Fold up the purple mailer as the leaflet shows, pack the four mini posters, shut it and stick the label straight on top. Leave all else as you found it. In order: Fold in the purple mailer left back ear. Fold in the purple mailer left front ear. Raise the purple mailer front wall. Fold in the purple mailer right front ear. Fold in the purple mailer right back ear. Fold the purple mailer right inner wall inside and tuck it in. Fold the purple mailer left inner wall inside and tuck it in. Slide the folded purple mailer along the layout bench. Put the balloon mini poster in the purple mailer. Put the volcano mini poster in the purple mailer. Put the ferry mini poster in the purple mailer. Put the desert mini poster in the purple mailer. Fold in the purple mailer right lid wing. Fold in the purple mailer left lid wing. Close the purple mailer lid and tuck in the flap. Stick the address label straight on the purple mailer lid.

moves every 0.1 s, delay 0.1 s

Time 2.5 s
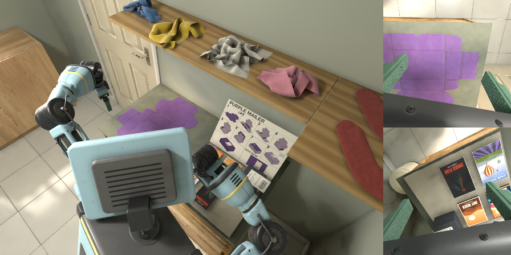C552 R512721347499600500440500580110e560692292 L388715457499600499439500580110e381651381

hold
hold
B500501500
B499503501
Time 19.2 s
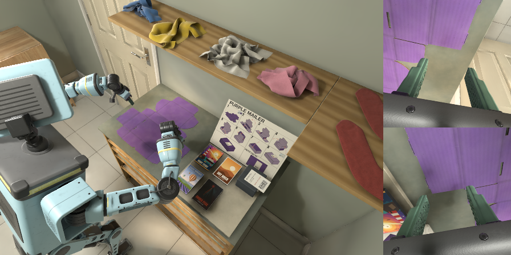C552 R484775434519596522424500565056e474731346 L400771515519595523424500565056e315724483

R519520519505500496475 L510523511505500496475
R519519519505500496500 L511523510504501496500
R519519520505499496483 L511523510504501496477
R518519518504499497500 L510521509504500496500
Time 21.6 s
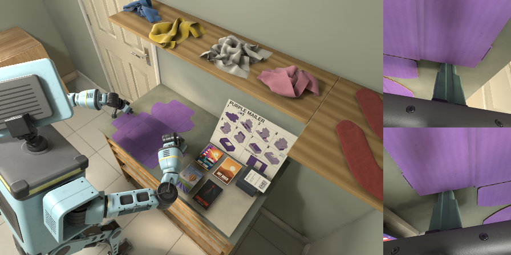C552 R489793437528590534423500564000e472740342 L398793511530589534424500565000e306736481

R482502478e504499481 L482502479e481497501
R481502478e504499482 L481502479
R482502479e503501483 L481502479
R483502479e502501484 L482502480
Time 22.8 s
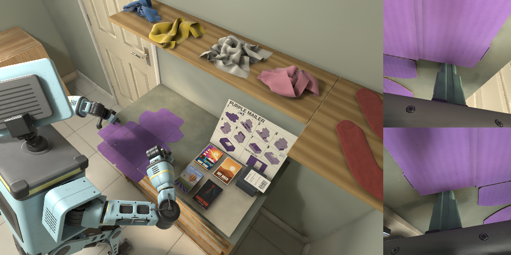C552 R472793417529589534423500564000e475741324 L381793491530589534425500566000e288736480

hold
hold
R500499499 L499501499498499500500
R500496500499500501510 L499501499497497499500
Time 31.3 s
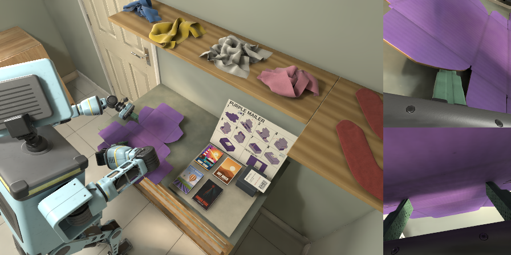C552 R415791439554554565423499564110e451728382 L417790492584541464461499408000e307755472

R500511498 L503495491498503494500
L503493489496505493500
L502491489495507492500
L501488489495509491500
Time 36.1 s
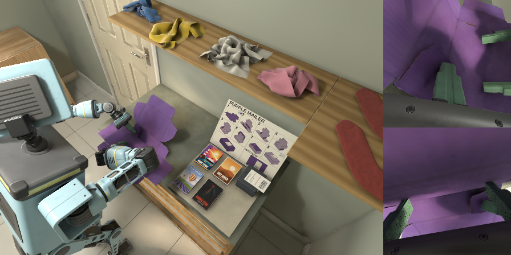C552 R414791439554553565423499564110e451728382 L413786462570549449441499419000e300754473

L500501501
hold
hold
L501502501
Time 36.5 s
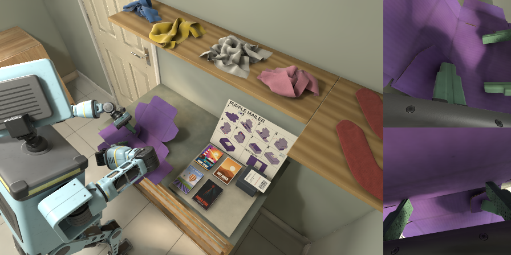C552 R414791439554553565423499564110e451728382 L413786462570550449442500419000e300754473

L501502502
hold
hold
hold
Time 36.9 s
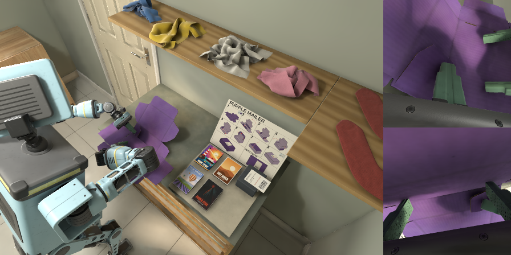C552 R414791439554553565423499564110e451728382 L414786462570550449442500419000e301754472

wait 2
Le502511493
Le503519487
Le504521485
Le505520485
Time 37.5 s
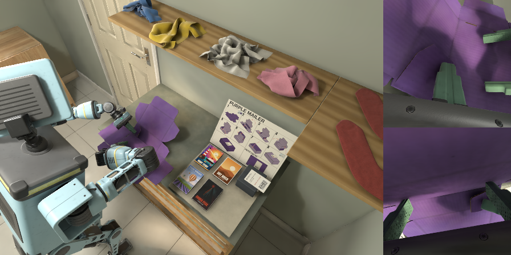C552 R414791439554553565423499564110e451728382 L413786462570550449441500419000e301758470

Le507520484
Le508519483
Le509518482
Le511518482
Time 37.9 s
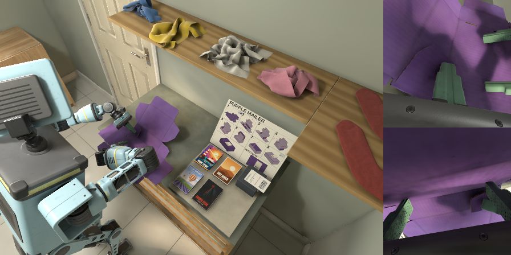C552 R414791439554553565423499564110e451728382 L413786462570550449441500419000e304767463

Le512517481
Le514516480
L500500502e512514482
R501512498 L494497504500499500500e502508490
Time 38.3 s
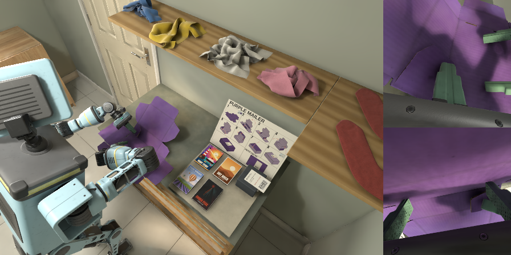C552 R414791439554553565423499564110e451728382 L413786462570550449441500419000e309774454

R501512498496500502500 L486492507500498500500
R501513498493500505500 L476486512500496500500
R501513499490500508500 L468483514500494500500
R501513498487500510500 L461481513500494500500
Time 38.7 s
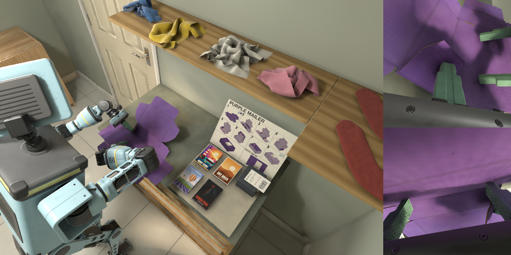C552 R415791439553556564423499564110e451728381 L407782465572550452444500417000e305776452

R501514498486500511500e508495494 L456484509500494501500
R502514498485500512500 L453488504499493501500
R502514498484500513500 L453493498499494500500
R502514498484500513500 L453496492500494500500
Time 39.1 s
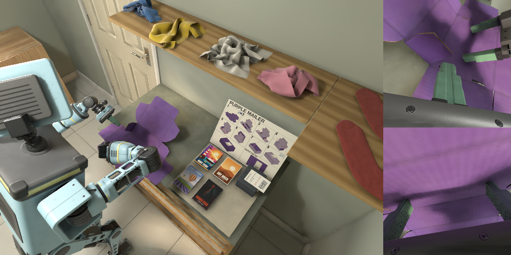C552 R415791439544572554423499564110e455724379 L388775469576550460454500411000e287776451

R502514498484500513500 L455499486500493500500
R502515498484500513500 L460504478500493500500e455501464
R502515498484500513500 L465509470499494500500
R502515498485501513500e502502497 L468513466499494500500
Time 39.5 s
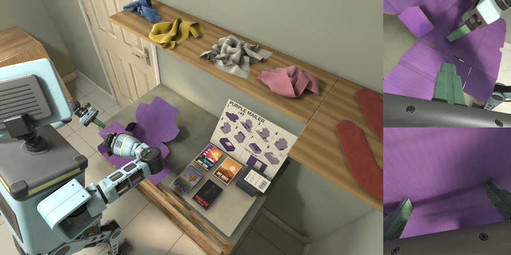C552 R415792440530588537423499564110e458722376 L367774462580550468463500407000e265775439

R502514498486501513500 L471515465500494500500
R502514498487501512500 L478520463500494500500
R501514498489501510500 L485526462500494501500
R501514497490501509500 L489529462499494501500e488497438
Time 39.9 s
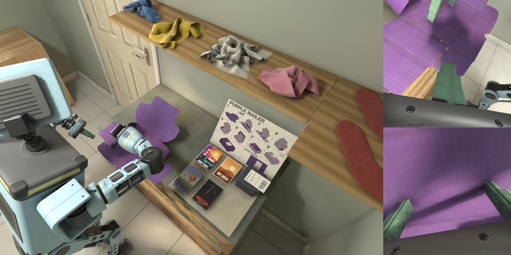C552 R415793440513598517423499564110e459721376 L355781446583550476472500404000e250774415

R501513497492501507500 L493531464499494500500
R501513497496501504500 L502535470500495500500
R501513497499501502500 L513537477500497501500
L523532487
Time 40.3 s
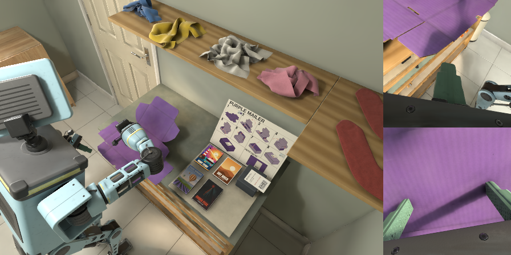C552 R415793440504600506423499564110e458722376 L352794431585550484481500402000e247772390

L530522495500500500500
L532512500
L530505502
L525501502
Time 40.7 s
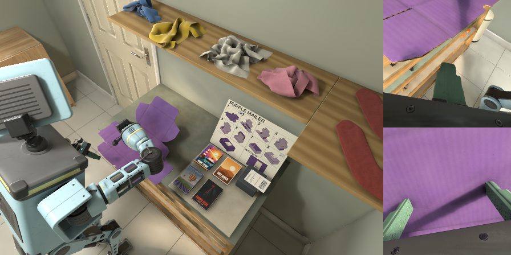C552 R415793440504600506423499564110e458722376 L363805427585550484482500402000e257779388

L518498502
L509491501
L503485500
L499482499
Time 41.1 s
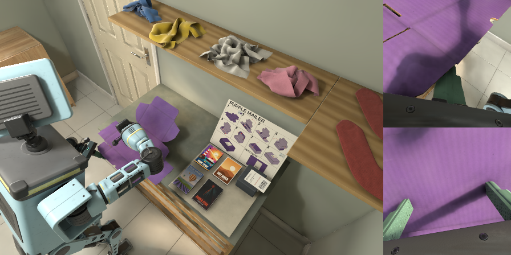C552 R415793440504600506423499564110e458722376 L371803427585550484482500402000e264784390

L499480499
L500478500e504502501
L502477502e512506500
L506475506e516509507
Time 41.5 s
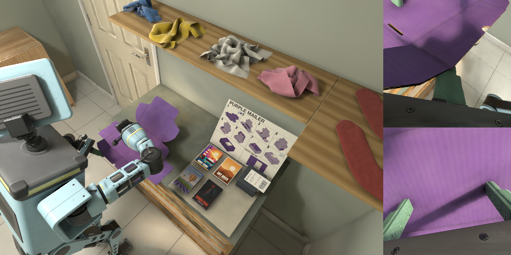C552 R415793440504600506423499564110e458722376 L371795427585551484482499402000e264784391

L510473509
L514474515
L518477519
L521484523
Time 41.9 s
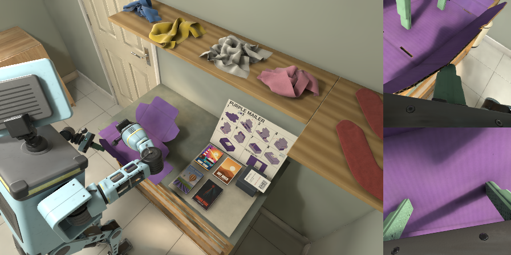C552 R415793440504600506423499564110e458722376 L374784431585551484482499402000e273789398

L522491525
L520498523
L511501515501501500500
L488503497502506503500
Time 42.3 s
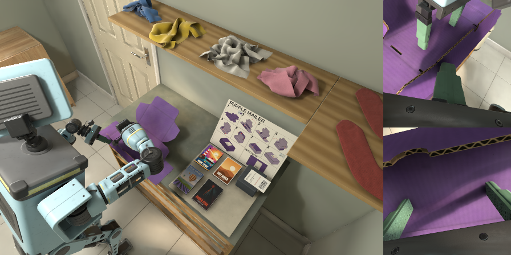C552 R415793440504600507424499565109e458722376 L383780440584551484481499402000e283791410

R501514497 L467505483503511506500
L458516482503513509500
L459524487503514509500
L465522502503513508500e466482516
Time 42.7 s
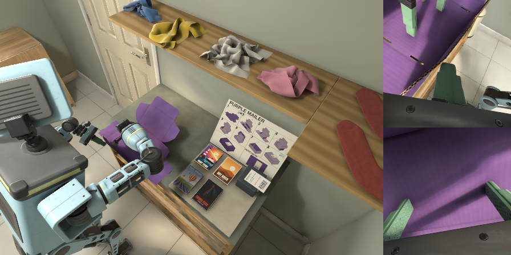C552 R415793440504600506424499565109e458722376 L372782435577558474467501405000e274788413

L474512516502511507500e478484529
L491498523501507505500e499491533
L507489524500504502500
L516487524
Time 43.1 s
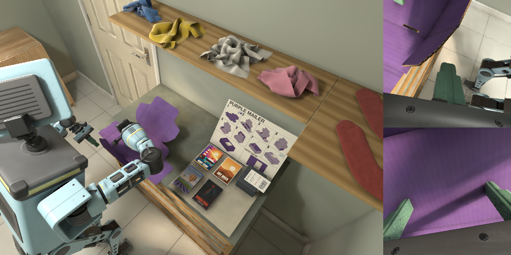C552 R415793440504600506424499565109e458722376 L361787440566566464453500412000e265782423

L521488522499501499500
L526492517498502497500
L530495512497503495500
L532497502496505493500
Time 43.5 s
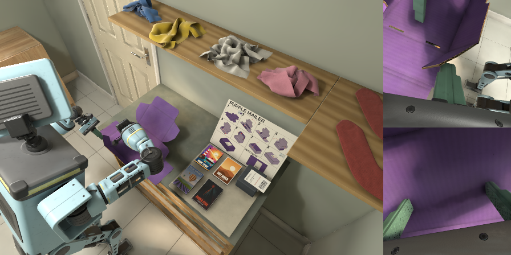C552 R415793440504600506424499565109e458722376 L370782449566564461450499413000e276782435

L530498492495505492500
L527501483495505492500
L523503478496504493500
L517506474497502496500
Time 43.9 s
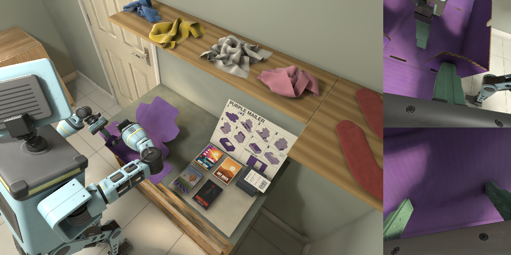C552 R415793440504600506424499565109e458722376 L383781446569553452443499418000e286785436

L511509472
L505510476500500500500e499507481
L502510481
L500506490
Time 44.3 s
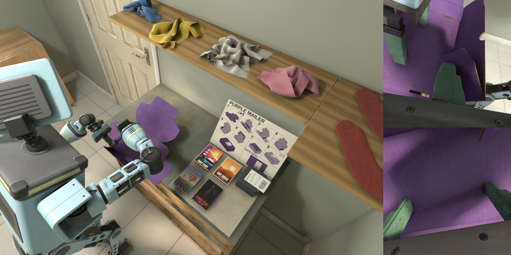C552 R415793440504600506424499565109e458722376 L387784435570550449442499419000e288788428

hold
hold
hold
L498497506499501499510
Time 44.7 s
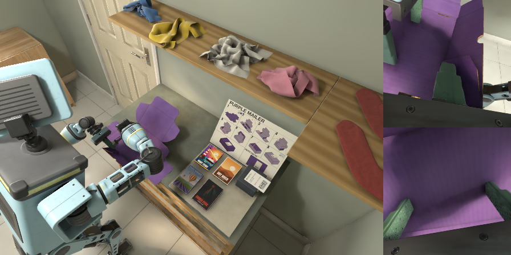C552 R415793440504600506424499565109e458722376 L387786432570550449442500419000e287789426

L495493513498501498513
L491487522498501498500
L488483529497501497512
L487481535495501496500
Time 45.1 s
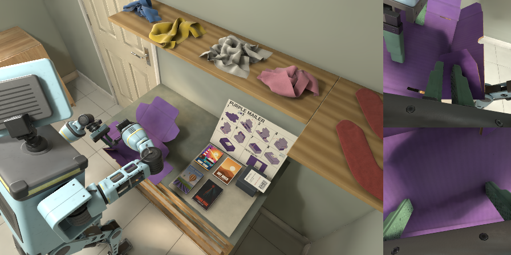C552 R415793440504600506424499565109e458722376 L385782437571547447441499420013e287788429

R501512497500499501500 L487480539495502496511
R501507497500495501500 L490482543495502496500
R501500497499488501493 L494484545495501496513e511490524
R500489497499480501500 L500486543495501496500e517490523
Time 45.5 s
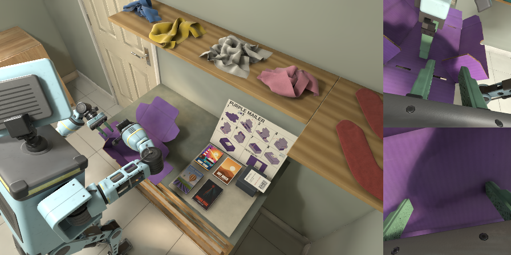C552 R415793440504600506422499563110e458722376 L379774454572538442439497421036e287783439

R500477495499473500493 L508488539495502495512
R497474488499470500500e508480493 L524495523495502495500
R496477480498468500494 L539501507495502496508
R497479475498468500500 L542504500496501496500
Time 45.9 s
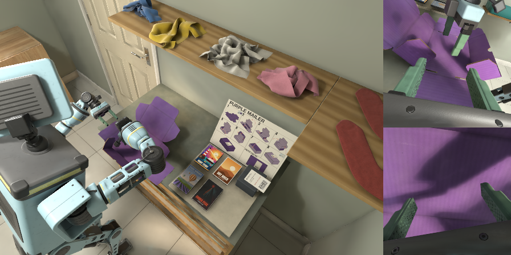C552 R415785437502600506405500530096e461717374 L383769470573528438436495423061e297779449

R496480473498468500494 L536504499497500497503
R495480473498468500500 L526503499497500498500
R494482473498468500494e508486488 L515502499
R491488473498468500500 L507502499
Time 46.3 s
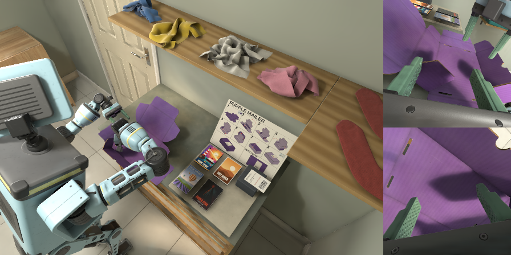C552 R413775425500600504402501481084e466711368 L399770470573521435435494424072e310778450

R488495474497468500495 L502501500500500500500
R485503477497469499500 L500501500
R485510481498472499500
R488519486499482500500
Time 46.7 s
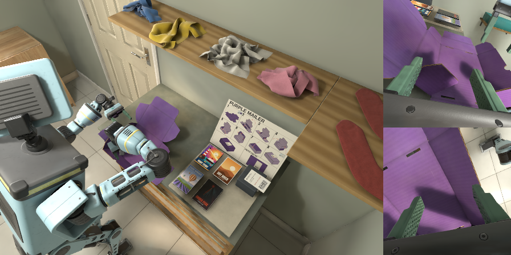C552 R408772414500600501423501437073e467708365 L401770470573521435435494425072e311777450

R493526492500493501500e498512503
R497530496
R499530499
R500524501
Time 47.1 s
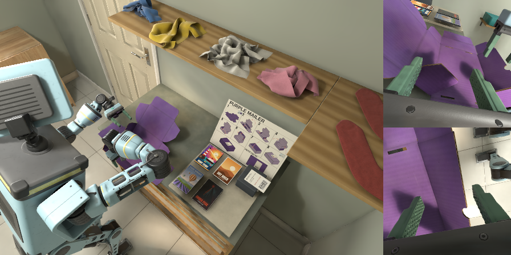C552 R405783410500600500435500424073e467714367 L401770470573521435435494425072e311778450

R500518501500500500481
R502510503
R504503504500500500467
R506500506
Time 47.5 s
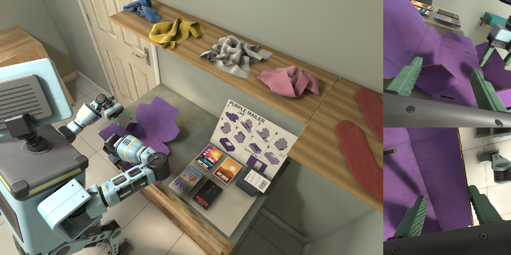C552 R405791410500600500434500424054e466719367 L401770470573521435435494425072e311778450

R506501506499500500476
R506502506
R504503504499500500490
R505503505500500500491
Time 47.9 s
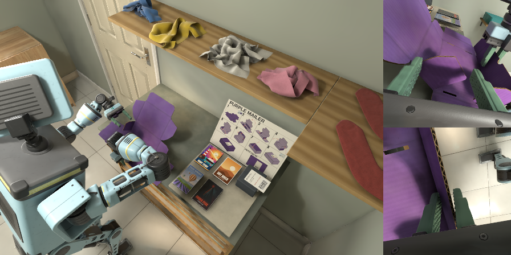C552 R407791413500600500435500424019e466718367 L401770470573521435435494425072e311778450

R505502506500500500485
hold
R501503501
hold
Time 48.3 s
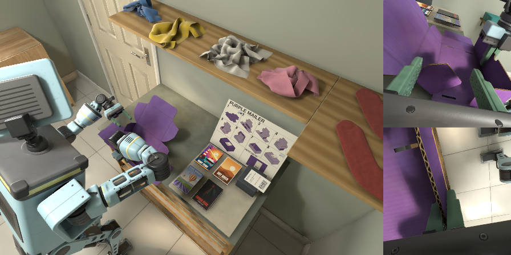C552 R409791415500600501435501424002e466718367 L400770470573521435435494425072e311778450

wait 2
L507502495500500499500
L516503488501500499500
L524505480501499499500
L528507477501499499500
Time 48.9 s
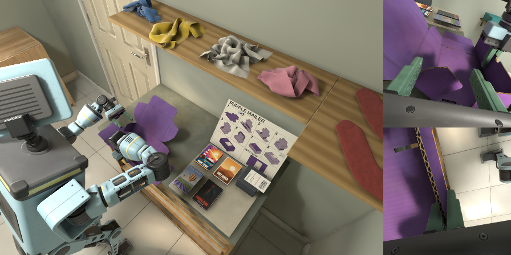C552 R409791415500600501435501424002e466718367 L404771467573520435435495425072e313778449

L525507481501500499500
L519506488500500500500
L509507490498500502500
L500508489496500504500
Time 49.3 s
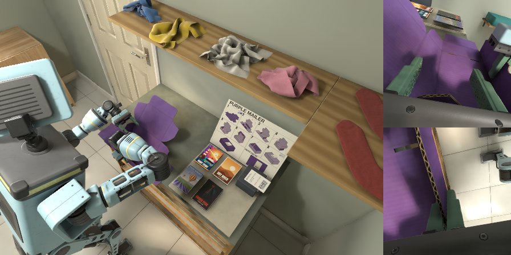C552 R409791415500600501435501424002e466718367 L414773459574520436435497424072e318780444

L493507485496500503500
L489505482498500502500
L486505481
L485507481499500501500
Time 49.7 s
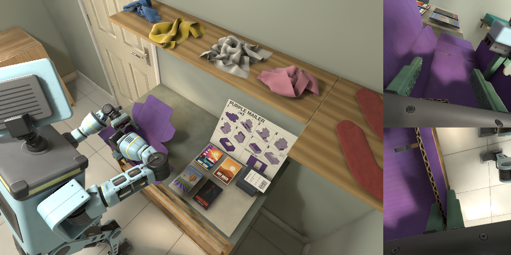C552 R409790415500600500435501424002e466718367 L412775453573520435435492424072e315783441

L485510482499500500500
L486511484500500499500
L490511490502500498500
L495510495503500497500
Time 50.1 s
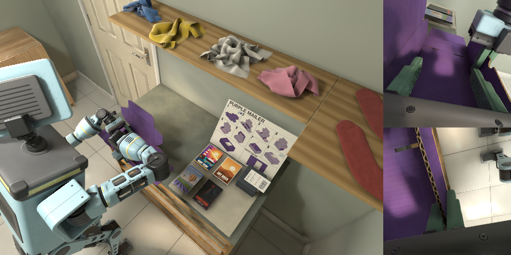C552 R409790415500600501435501424002e466718367 L406777445574521436435494424072e308787435

L498509498503501500500
L499509500503501505500
L500512500505500508500
L500514500508500511500e500497506
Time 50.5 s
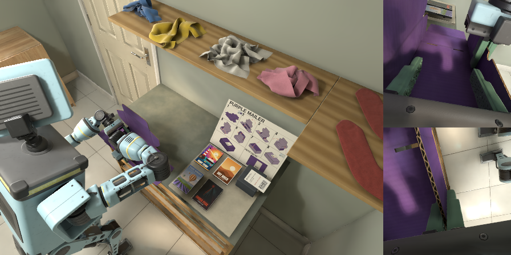C552 R409790415500600500435500424002e466718367 L405779444574526437435500424072e305787434

L500516500510500513500
L500518500510500514500
L499519500510500514500
L499519500511500514500
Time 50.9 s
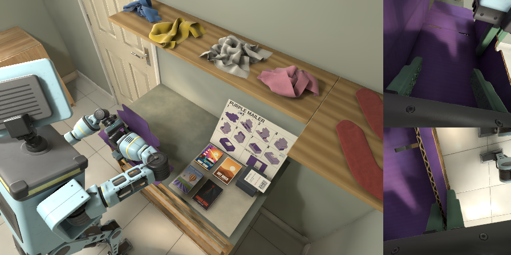C552 R409790415500600500435501424002e466718367 L405783444567548444435501424072e306785439

L498520501511500515500
L497519503510500515500
L496518503509500514500
L495517504508500513500
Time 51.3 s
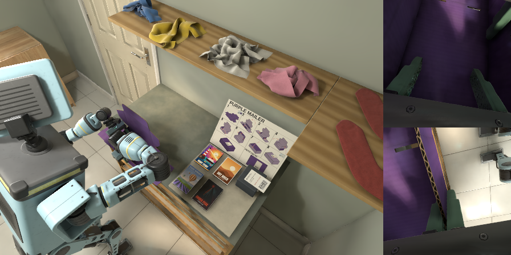C552 R409790415500600501435501424002e466718367 L404788444555571455435502424072e309781445

L496516504506499510500
L497516502503499507500
hold
L498510501499500502500
